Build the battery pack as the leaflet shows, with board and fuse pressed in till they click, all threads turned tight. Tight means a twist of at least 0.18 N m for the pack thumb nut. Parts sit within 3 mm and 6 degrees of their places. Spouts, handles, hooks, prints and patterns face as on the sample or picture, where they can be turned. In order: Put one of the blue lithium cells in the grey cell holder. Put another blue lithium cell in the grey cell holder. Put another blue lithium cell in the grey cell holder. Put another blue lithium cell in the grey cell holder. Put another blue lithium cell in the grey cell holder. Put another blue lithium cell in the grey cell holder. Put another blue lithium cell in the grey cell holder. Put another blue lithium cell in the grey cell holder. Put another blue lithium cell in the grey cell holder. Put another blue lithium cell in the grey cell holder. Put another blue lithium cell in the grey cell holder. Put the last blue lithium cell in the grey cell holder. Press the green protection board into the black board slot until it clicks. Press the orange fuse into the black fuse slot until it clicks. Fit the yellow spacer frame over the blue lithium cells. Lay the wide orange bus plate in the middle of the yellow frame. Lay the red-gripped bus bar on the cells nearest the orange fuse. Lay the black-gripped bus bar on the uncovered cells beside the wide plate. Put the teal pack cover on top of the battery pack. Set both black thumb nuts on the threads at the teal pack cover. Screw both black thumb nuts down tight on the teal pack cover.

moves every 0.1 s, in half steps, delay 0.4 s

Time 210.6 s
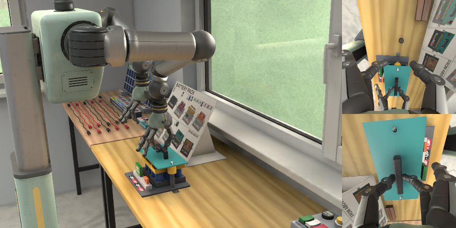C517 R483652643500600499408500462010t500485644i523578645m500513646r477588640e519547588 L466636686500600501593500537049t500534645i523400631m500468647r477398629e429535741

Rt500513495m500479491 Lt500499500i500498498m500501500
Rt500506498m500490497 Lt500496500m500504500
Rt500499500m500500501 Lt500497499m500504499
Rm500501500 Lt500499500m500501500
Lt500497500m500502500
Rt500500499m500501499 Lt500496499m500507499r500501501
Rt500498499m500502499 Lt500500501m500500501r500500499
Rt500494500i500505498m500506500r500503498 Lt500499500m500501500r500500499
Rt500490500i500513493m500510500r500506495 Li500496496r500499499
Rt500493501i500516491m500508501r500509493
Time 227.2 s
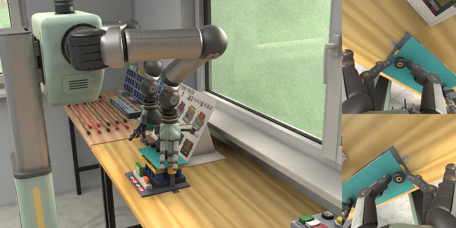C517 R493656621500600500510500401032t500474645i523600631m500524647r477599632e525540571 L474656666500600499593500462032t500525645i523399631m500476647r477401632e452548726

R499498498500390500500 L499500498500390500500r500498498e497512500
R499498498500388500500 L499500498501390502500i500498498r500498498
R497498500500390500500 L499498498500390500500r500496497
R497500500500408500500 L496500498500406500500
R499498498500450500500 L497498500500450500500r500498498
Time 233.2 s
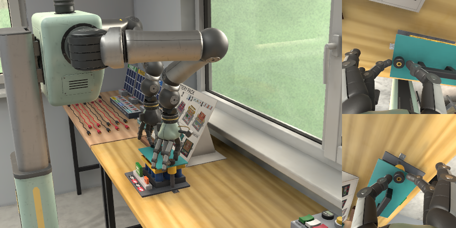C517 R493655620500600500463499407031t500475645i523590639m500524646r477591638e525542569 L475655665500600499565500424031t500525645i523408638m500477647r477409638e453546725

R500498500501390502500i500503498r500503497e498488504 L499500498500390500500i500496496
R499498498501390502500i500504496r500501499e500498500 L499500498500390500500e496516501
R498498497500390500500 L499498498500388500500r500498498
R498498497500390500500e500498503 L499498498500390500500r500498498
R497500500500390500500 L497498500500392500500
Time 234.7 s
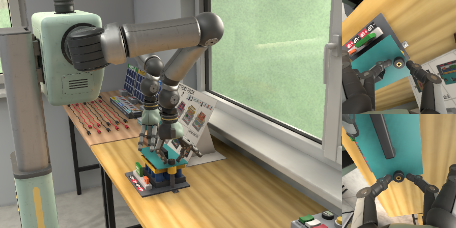C517 R493656621500600499598500522032t500475645i523603629m500524646r477602629e523533575 L474655666500600500525500597031t500525645i523398629m500477647r477402633e449555728

R499498498502560499500t500501500m500496500 L499498498500560500500t500495500m500501500
R499498498500594500500t500499500m500496500 L499500498500592500500t500498499m500504498
R499500498500608500500t500503499i500499501m500496499 L499500498502608499500t500494498i500503503m500512496r500497498
R499500498500610500500t500508497i500496503m500490496r500496504 L498498497502610499500t500490496i500506505m500519492r500501501e511482494
R499498498500610500500t500513496i500494505m500483493r500494505 L498498497500610500500t500488496i500506505m500521492r500504503
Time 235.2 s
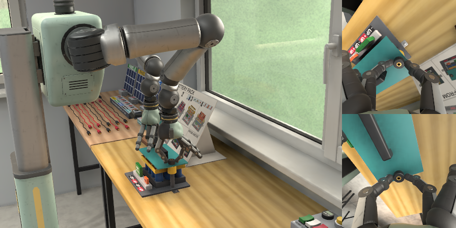C517 R493655621500600500600500495023t500479645i523603629m500519647r477602629e524535574 L475655666500600499550500586022t500521645i523398629m500481647r477402633e449554728

R499498498500610500500t500513496i500494505m500482493r500494505 L499498498500612500500t500487495i500506505r500507506
R499498498500610500500t500513496i500494505m500482493r500494505 L499498498500610500500i500506505r500507505e511480491
R499498498500610500500i500494505r500494505 L499498498500610500500i500507505r500506504
R499498498500610497500i500493505r500493505 L499498498500610500500i500507505
R500498497499610498500i500493504r500494504 L499498498502610499500i500507504
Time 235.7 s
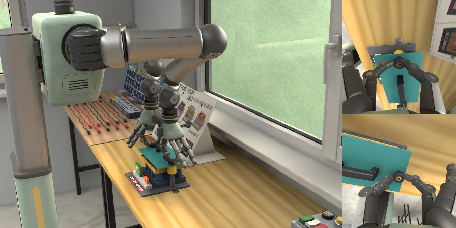C517 R493655621499600500547500412020t500480644i523598633m500518646r477598633e525543569 L474655666500600500600500501020t500520645i523403634m500483646r477405635e451550726

R500498497500610500500i500493504 L499498498502610499500i500507504r500498498e512478493
R499498498500610500500i500493504r500496503 L499498498500610500500i500506504
R499498498502610499500i500493504r500495503e500518487 L499498498500612500500i500507503
R500498497502610499500i500493504r500496502 L497498500500612500500
R499498498500610500500i500493503m500481492r500499500e500498500 L497498500500610500500i500502501
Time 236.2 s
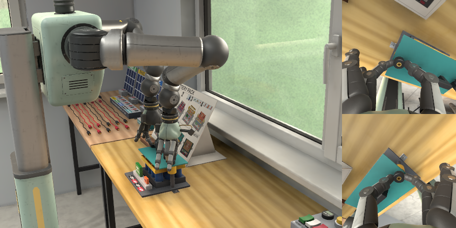C517 R493655621499600500448499415020t500480644i523588640m500518646r477589640e526550564 L475655666500600500552500414020t500520645i523413641m500482646r477415643e454545724

R499498498500612500500r500499500e499494506 L497498500500610500500i500503501
R500498497499612498500r500497502 L499498498500610500500
R499498498500602500500e501494504 L497498500500604500500e513476487
R500498497500564500500t500511496r500496502 L499496498500566500500
Rr500499500
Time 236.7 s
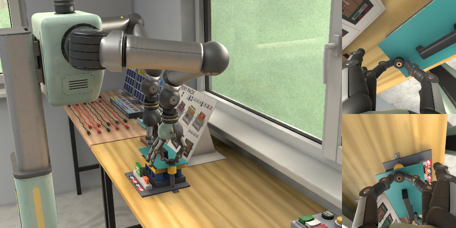C517 R492655621500600501400500502020t500481644i523578644m500518646r477585642e526552563 L475656666500600500452500413020t500520645i523419644m500482646r477416643e457540722

R500498500500504500500 L497498500
Rr500499500 L497498500500500500500
Rr500497501
Rt500508497m500485494r500498501 Lt500491497m500515495r500496498
R499498498499496498500t500503499m500495498r500501500 L497498500500496500500t500497499m500505498r500499499
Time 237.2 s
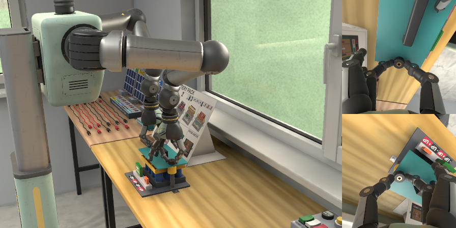C517 R492655621499600500413499550020t500481644i523577645m500519646r477582644e526552563 L475655666500600500416500446020t500520645i523423645m500482646r477416643e458536720

R499498498499492498500t500499500m500501500r500502499 L499498498500492500500t500501500m500499500r500501500
R499498498500484500500 L499498498500486500500r500501501
R499498498500472500500t500499500e501490502 L499498498500474500500t500501500r500503502
R499498498500438500500t500499500m500500499 L499498498500440500500t500501500m500500499
R497498500500406500500t500496500i500502499m500502500r500502499e501474512 L499498498500406500500t500503500i500495498m500497500r500497499
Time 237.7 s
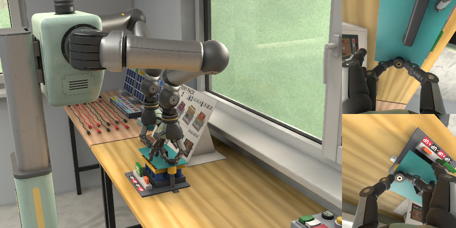C517 R493655621500600500412500548022t500481644i523577645m500520647r477581644e526552564 L474655666500600500417500444022t500520645i523423645m500481647r477416643e458536720

R497500500500392500500m500503500 L497498500500392500500t500505500m500495500r500495497
R497498500500390500500 L499498498500390500500t500504500i500496498m500496500
R497498500500390500500t500498500i500510495r500510495 L499500498500390500500t500502500i500489494m500498500r500490493
R499498498500390500500t500498500i500513493r500513492e500470513 L499498498500390500500i500486492e492518506
R499498498500388500500i500517490r500513491 L499498498500388500500i500487491r500488491
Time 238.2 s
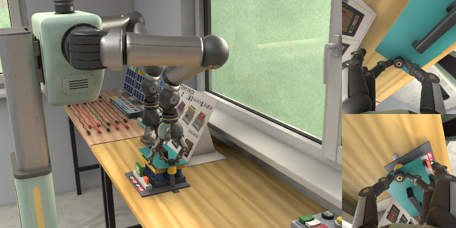C517 R493655621500600500401500485027t500478645i523578644m500522646r477582643e526547566 L474655666500600500467500406028t500523645i523419644m500478647r477415643e456540723

R498498501500388500500r500510492 L499498498500390500500i500489492
R497500500500390500500i500510493r500510492 L499500498500390500500i500495496r500493495
R499500498500390500500i500507494e495474517 L497498500500388500500i500492493r500496496e492516503
R497498500500390500500r500504496 L499498498500390500500i500496497r500496496
R499498498500390500500i500503497r500502498e498488507 L499498498500392500500i500497497
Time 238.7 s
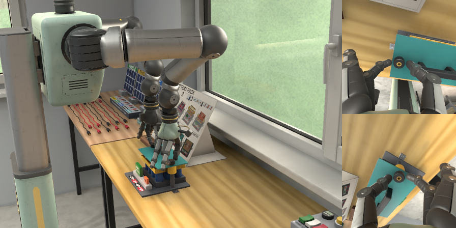C517 R493655621500600500463500407032t500475645i523595635m500524647r477594636e525540570 L475655666500600499565500424032t500525645i523405635m500476647r477404635e453546725

R499498498500390500500 L499500498500390500500i500498498
R499498498500390500500e500496500 L498498497500388500500r500498499
R499498498500388500500e502504496 L499498498500388500500
R498500497498390501500 L497500500501390502500
R497500500500392500500 L499498498501392502500
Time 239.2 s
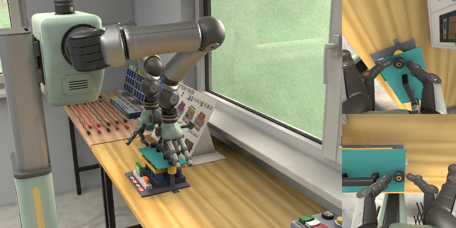C517 R493655621500600500562500421032t500475645i523602629m500524647r477602630e524535574 L474655666500600499598500517032t500525645i523399630m500476647r477398630e451551727

R497498500500396500500 L498500497500398500500e499512498
R499498498500434500500 L499498498500436500500
R499498498 L499498498500478500500
hold
hold
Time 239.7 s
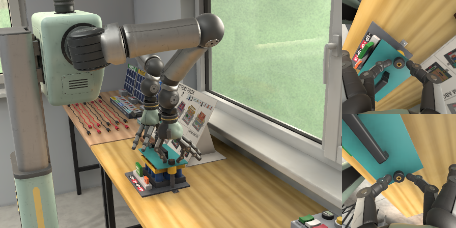C517 R493655621500600500599500512032t500475645i523602629m500524647r477602629e523532576 L474655666500600500536500593032t500525645i523398629m500476647r477397629e449555727

R499500498500504500500t500501500m500498500 L499498498500502500500t500498500m500502500
R499500498500506500500t500504500m500495500 L497498500500506500500t500495500m500505500
R499500498500514500500 L499498498500516500500m500505500
R499500498500528500500t500504500m500495500 L498500497500528500500t500495500m500505500
R500500497500560500500t500504500m500495500 L499500498500560500500t500495500m500505500
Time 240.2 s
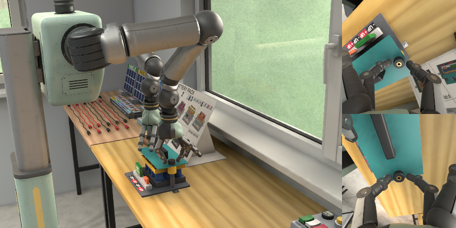C517 R493655621500600500598500520032t500475645i523602629m500524647r477602629e523532576 L475655666500600500527500596032t500525645i523398629m500476647r477397629e449555727

R500500497500592500500t500504500m500495500 L499498498500592500500t500501500m500505500
R499498498502608499500t500502499i500500501m500495498r500499500 L499498498502608499500t500497499m500505498r500501501
R499500498500610500500t500507497i500497503m500488495r500495504 L499498498502610499500t500492497i500505504m500513495r500504503e510478497
R499500498500610500500t500512495i500494505m500482492r500494505 L499498498500610500500t500487495i500506505m500519492r500506505
R499498498500612500500i500494505m500482492r500494505 L500498497500612500500t500486495i500506505r500506505
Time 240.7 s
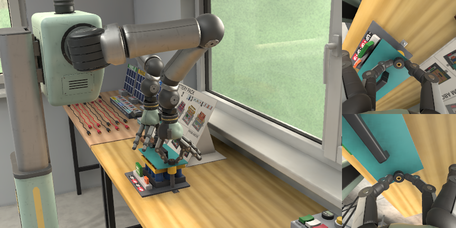C517 R493656621500600500597500476023t500479645i523602629m500519647r477602629e524535574 L474655666500600500567501575022t500521645i523398629m500481647r477397629e450553727

R499498498500610500500t500513496i500494505m500482493r500494505 L499498498500610500500i500506505m500519492r500506505
R500498497499610498500t500512496i500494505r500493505e503520488 L498498497500610500500i500506505r500506505e509480495
R500498497499612498500i500493505r500493504 L498498497500610500500i500507505r500507505
R500498497500610500500i500493505r500493504 L498498497500610500500i500507504r500507505
R500498497502610499500i500493504r500493504 L498498497500612500500
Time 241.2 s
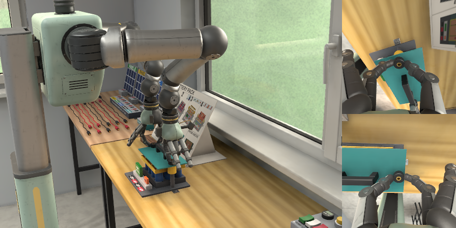C517 R493656621499600500528500404020t500480644i523597634m500517646r477596635e525543568 L475655666500600500598500480020t500520645i523404635m500482646r477404634e452549726

R500498497500610497500i500493504r500493504e500520490 L498496497500612500500i500505503r500504503e511476494
R500498497499612498500 L498498497500610500500i500507504r500502501
R500498497500612500500i500494503r500494503 L496498498500610500500
R502498496500612500500r500495503 L496496498500612500500r500499499
R502498496500610500500e500500497 L496498498500610500500e513476490
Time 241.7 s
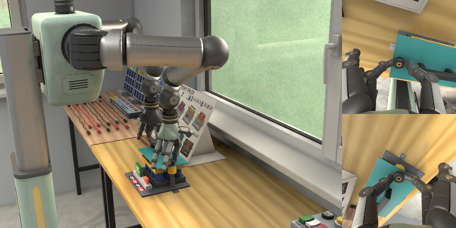C517 R492656621500600500432500427020t500480644i523586641m500518646r477585641e526550564 L475655666500600500532500405020t500520645i523413640m500482646r477412640e455544724

R500498497499610498500i500496502m500481492r500497502e502488503 L496498498500610500500i500503501
R500498497499602498500 L497496500500602500500
R500498497499564498500 L497496500500564500500
L497498500500522500500
R500498497502504499500
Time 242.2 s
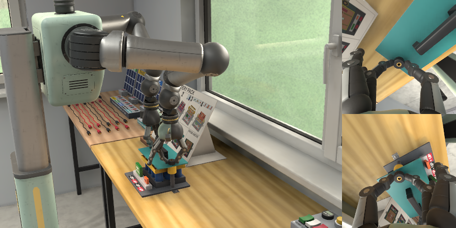C517 R493656621499600500403499523020t500481644i523581644m500519647r477579645e525553563 L475656666500600500435500424020t500519645i523419644m500482646r477416643e458538721

hold
hold
R499498498500500500500
hold
hold
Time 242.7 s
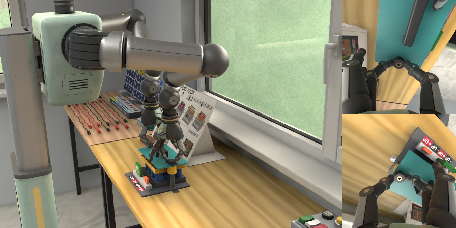C517 R492656621500600501413499550020t500481644i523578645m500519647r477578645e525554562 L475656665500600500416500446020t500519645i523422645m500482646r477416643e458536721

hold
R499498498500500500500
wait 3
Rt500510496 Lt500488496i500501500
R500498497499496498500t500505499m500490497 L497496500500498500500t500494498m500509497r500498499
R500498497499490498500t500499500m500500501 L497496500500494500500t500501500i500499500m500500501r500499500
R500498497499484498500m500501500 L497498500500484500500i500499500m500499500
R500498497500472500500t500499500 L497498500500472500500t500501500
R499498498500438500500t500499500m500500499 L499498498500440500500t500501500m500500499r500501500
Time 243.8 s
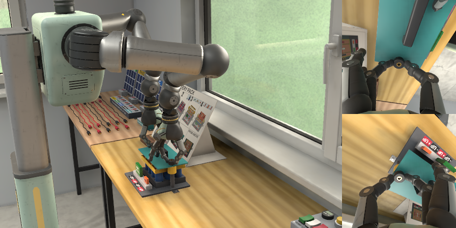C517 R492656621499600501414499550020t500481644i523578645m500519647r477578645e525554562 L475656666500600500416500446020t500520645i523422645m500482646r477416643e458536721

R499498498500406500500t500498500m500500499 L499498498500406500500t500502500i500497499m500499499r500498499
R497498500500394500500t500496500m500502499e501478512 L499498498501392502500t500505500i500496498m500496499
R497498500500390500500 L499498498500390500500r500496498
R497498500500388500500i500502499r500502499e501472514 L499500498500390500500t500503500i500492495m500497500r500494496e493514508
R497500500500388500500t500498500i500513493r500513493 L499498498500388500500i500487492r500493495
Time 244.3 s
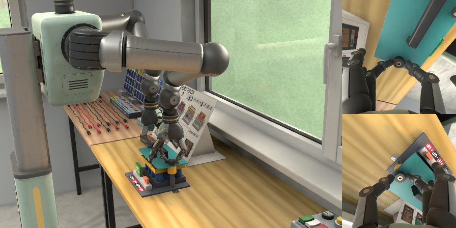C517 R493656621500600500401500515025t500480644i523578645m500522647r477578645e526552563 L474655665500600500440500420025t500521645i523421645m500479647r477416643e456539722

R497498500500390500500t500498500i500515491r500518489 L499498498500388500500i500487491r500489491
R499498498500390500500i500515491r500518488e498476514 L497500500500390500500i500488492r500491493
R499498498500390500500i500512491r500512491 L499498498500392500500i500491493r500493495
R497500500501388502500i500510492r500509493 L499498498500390500500i500493495r500495496
R497498500501390502500e497474515 L499498498500390500500r500496497
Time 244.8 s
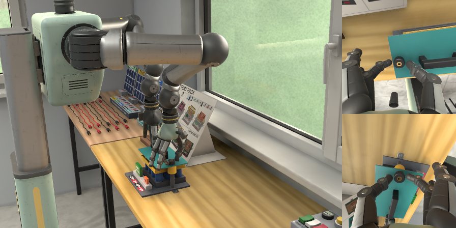C517 R493656621500600500437500422030t500476644i523585642m500524646r477584642e525545567 L474655665500600500539500408032t500526645i523410639m500476646r477409639e454544725

R499498498500390500500i500505495r500504497 L499498498500388500500i500496497r500495495
R497498500500390500500 L499500498500388500500e497512500
R497500500500388500500i500503498 L497500500501390502500i500498498r500496497
R499498498500390500500e498494507 L499498498500392500500r500498498
R499498498500390500500i500504496 L499498498500388500500r500496496
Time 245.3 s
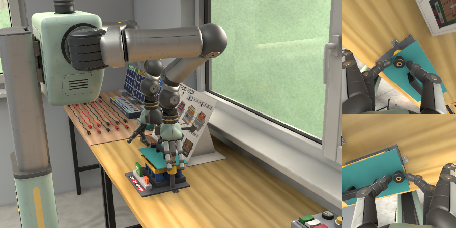C517 R493656621500600500535500406032t500475645i523598634m500524646r477601630e525538572 L475655666500600499599500487032t500526645i523400631m500476646r477401632e451550727

R499500498500390500500i500503497 L499498498500388500500r500498498
R499498498500396500500 L498498497500398500500
R497498500500436500500 L499498498500436500500
R499498498i500501499
hold
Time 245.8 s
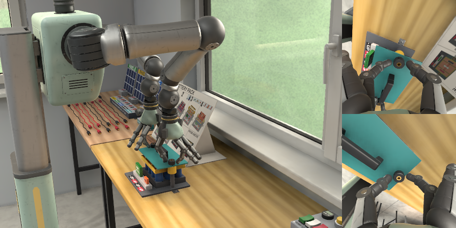C517 R493656621500600499599500483032t500475645i523600631m500524646r477603629e523534575 L475655666500600500561500579032t500526645i523397629m500476646r477399630e449554727

R499498498501500502500
hold
hold
R499500498500504500500t500501500m500499500 L499500498500502500500t500498500m500501500
R499500498500508500500t500504500m500496500 L499500498500506500500t500495500m500504500
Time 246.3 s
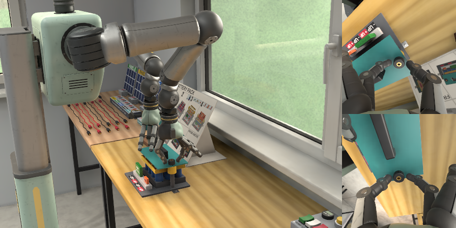C517 R493656621500600500598500522032t500475645i523602629m500524646r477603629e523532576 L474655666500600500526500597032t500526645i523397629m500476646r477397629e449556728

R499500498500514500500 L499500498500516500500
R499498498499526498500t500504500m500496500 L499498498500528500500t500495500m500504500
R499498498499560498500t500504500m500496500 L499498498502560499500t500495500m500504500e509486495
R499498498502594499500t500504500m500496500 L498498497502592499500t500498500m500504500
R500498497502608499500t500499500m500499500 L498498497500608500500t500498499m500503499
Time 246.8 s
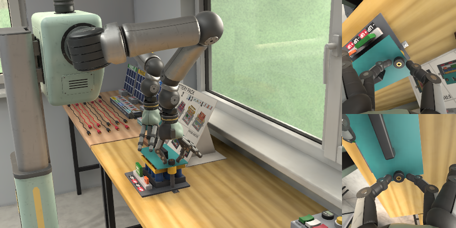C517 R493656621500600500598500518028t500476645i523603629m500522646r477603629e523532576 L474655666500600500530500595028t500523645i523397629m500478646r477397629e449556728

R499500496500610500500t500504499i500498502m500493498r500499501 L498500497500610500500t500493498i500504503m500510497r500504503
R499500498500612500500t500509497i500495504m500486495r500496504 L499500498500612500500t500488496i500506505m500516494r500506505e509482495
R499498498500610500500t500513495i500494505m500482492r500493506 L499498498500610500500t500487495i500506505m500518493r500506505
R499498498500608500500i500494505m500483493r500493506e502524486 L499498498500608500500t500486495i500506505m500518493r500506505
R500498497500610500500t500513495i500494505m500482493r500494505 L498498497500610500500i500506505m500519493r500506505
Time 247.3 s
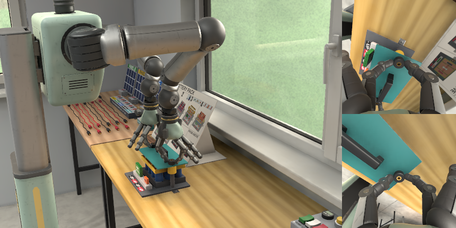C517 R493656621500600500585500447024t500478645i523603629m500519647r477603629e525539571 L475655666500600500586500551023t500521645i523397629m500481647r477397629e450552727

R500498497499612498500i500494505r500493505 L498498497502612499500i500507505r500507505
R500498497499612498500i500493505r500494504e501522489 L499498498502612499500i500507504r500507504e513478490
R500498497502612499500i500493504r500495503 L499498498500612500500i500507504r500507504
R500498497502610499500i500493504r500495503 L499498498500610500500i500507504r500507504
R500498497500610500500i500493504r500494503 L499498498500610500500i500507504r500507504
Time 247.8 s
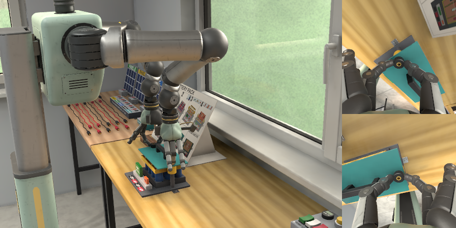C517 R493656621499600500498500400021t500479645i523595635m500518646r477595636e526546567 L475656666500600500587500452020t500519645i523406636m500482646r477406636e453547725

R500498497500610500500i500493504r500494503e498518491 L499498498500610500500i500507504r500507504e511480489
R500498497499610498500i500493503r500495503 L499498498500610500500i500506503r500507503
R500498497499610498500t500512496m500481493r500495503e500504500 L497498500500610500500
R500498497500610500500i500496502r500495502e502494499 L499498498500610500500
R500498497500602500500r500498501 L499498498500602500500
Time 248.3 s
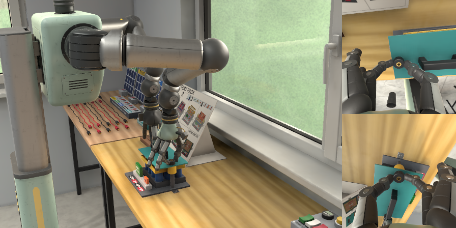C517 R492656621499600500412500452021t500480644i523585642m500518646r477586641e526552563 L475656666500600500501500400020t500519645i523416642m500482646r477416642e456542723

R500498497500564500500r500499500 L499498498500564500500
Rm500480492r500498501 L499498498500522500500
R500498497499504498500 L499498498500504500500
hold
hold
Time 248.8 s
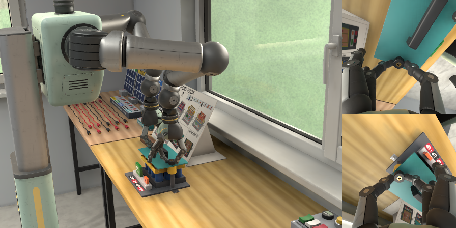C517 R492656621499600500411499546021t500481644i523578645m500519647r477580644e525554562 L475656666500600500418500443020t500519645i523421645m500482646r477422645e458537721

R499498496502494499500t500508497m500485494 L499498498500496500500t500490497i500501500m500514495
R499498496502490499500t500503499m500495498 L499498498500492500500t500497499m500505499
R500498497500484500500t500499500m500501500r500501500 L499498498500486500500t500501500i500499500m500499500
R500498497500472500500 L499498498500472500500i500499500
R499498498499438498500t500499500e501480512 L499498498500438500500t500501500m500499500e495506504
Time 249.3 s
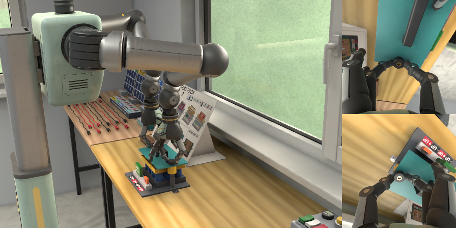C517 R492656621500600500413500550021t500481644i523578645m500519647r477578645e525554562 L474656666500600500416500446020t500519645i523421645m500482646r477422645e458537721

R499498498499406498500t500498500m500499500 L499498498500408500500
R497498500500392500500t500496500m500502500r500499500 L497498500500394500500t500503500i500499499m500497500r500498499
R498500497500390500500m500502500 L497498500500390500500t500505499m500496499
R497498500500390500500e501474512 L499500498500390500500t500504500
R497498500500390500500t500498500i500512493r500512493 L499500498502390499500i500492496m500498500r500492496
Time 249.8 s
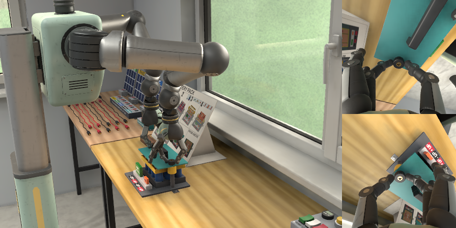C517 R493656621500600500401500515024t500480644i523578645m500522647r477579645e526551564 L475655665500600500441500420024t500521645i523421645m500480647r477422645e457539722

R498498501500390500500i500517490r500518489 L499498498500388500500i500487493r500488493e494514505
R497498500500390500500t500498500i500517489r500519488 L499498498500390500500i500486492r500483490
R499498498500390500500i500513491r500515490e498472517 L499498498500390500500i500487491
R499500498500390500500i500509493 L497500500500390500500i500489492r500491494
R497498500500390500500i500506495r500505496 L497498500500390500500r500493494
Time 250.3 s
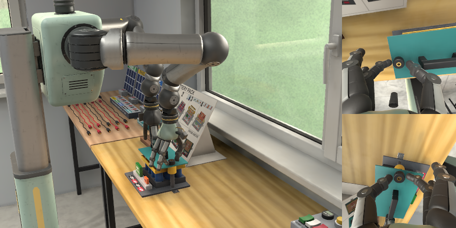C517 R493656621500600500437500423030t500476644i523582643m500524647r477582643e525545567 L474656666500600500539500408032t500525645i523417642m500476646r477418642e454545725

R497498500500390500500i500505496r500502498 L498498497500390500500i500495496r500494495e494518502
R497498500500390500500 L498498497500390500500
R499498498500390500500r500502498e498490507 L499500498500390500500
R499500498500390500500r500504497 L499500498500390500500
R499500498500390500500 L499498498500390500500e496512501
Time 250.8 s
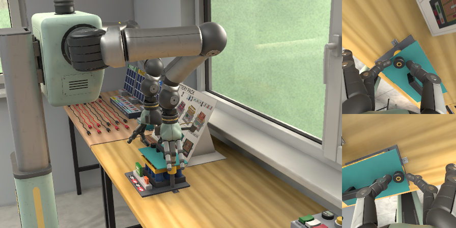C517 R493656621500600500535500406032t500474644i523600631m500524647r477601631e525538572 L474655666500600500599500487032t500525645i523399631m500476647r477401632e452550726

R497498500500388500500r500502498 L499498498500390500500
R497498500500396500500 L499498498500398500500
R499498498500436500500 L499498498500434500500
R499498498500478500500
hold
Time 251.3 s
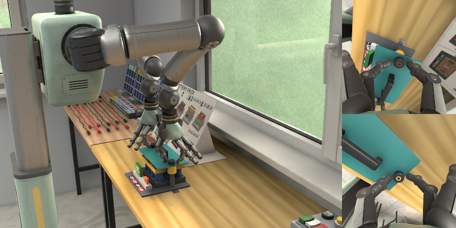C517 R493656621500600500598500483032t500474644i523603629m500524647r477602629e523533576 L475655665500600500561500579032t500525645i523398629m500476647r477397629e450554727

hold
R499500498500504500500t500501500m500497499 L499498498500502500500t500498500m500502500
R499500498500508500500t500504500m500494499 L499500498500506500500t500495500m500505500
R499498498500516500500m500494500 L497500500500516500500
R499498498500528500500t500504500m500495500 L497500500500528500500t500495500m500505500
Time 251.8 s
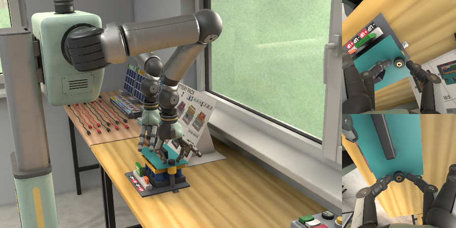C517 R493656621500600500597500522032t500474644i523603629m500524647r477602629e522531577 L474656665500600500526500596032t500525645i523398629m500476647r477397629e449556727

R498500497500560500500t500504500m500495500 L499498498500560500500t500495500m500505500e508486497
R498500497500592500500t500499500m500498499 L499498498500594500500t500500499m500505500
R499498496500606500500t500504499i500498502m500491497r500498502 L498498497500608500500t500496499m500507498r500501501
R499498496500612500500t500508497i500494505m500484493r500494505 L498498497502610499500t500491496i500503503m500514494r500505505
R499500498500612500500t500512496m500480492 L500498497502610499500t500486495i500507506m500519492r500506505e512480493
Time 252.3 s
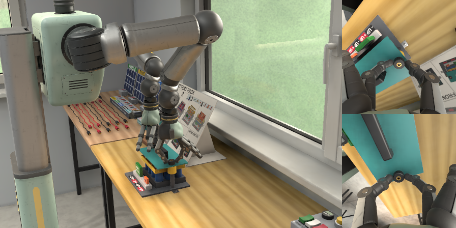C517 R493656621500600500600500504024t500478645i523603629m500519647r477602629e523533576 L474656666500600500543500590023t500521645i523398629m500480647r477397629e449554727

R499500498500610500500t500512496i500494505m500482493r500494505 L500498497500610500500i500508506r500506505
R499498498502612499500t500512496i500494505r500494505 L499498498500612500500t500486495i500507506r500506505
R499498498500610497500i500494505r500494505 L498498497500610500500i500506505r500506505
R500498500499610498500i500493505r500493505e501522489 L498498497500610500500i500507504r500507505e511480494
R502498499500610500500i500493504 L498498497500612500500
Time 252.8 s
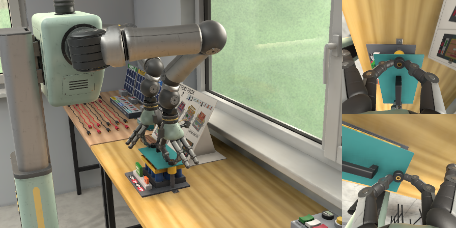C517 R493656620499600499556500417020t500479644i523598633m500516646r477597633e525541570 L474656666500600500599500511020t500520645i523401633m500483646r477402633e452550726

R502498499500610500500 L498496497500610500500
R500498497500610500500i500495503r500497501 L498496497500610500500i500498499r500504503e509478493
R500498497499612498500i500493504r500497502 L498498497500612500500r500505503
R502498496500610497500i500493504r500496502 L496498498500610500500
R502498496500610497500i500496502r500495503e500520487 L496496498500608500500m500519492r500501500
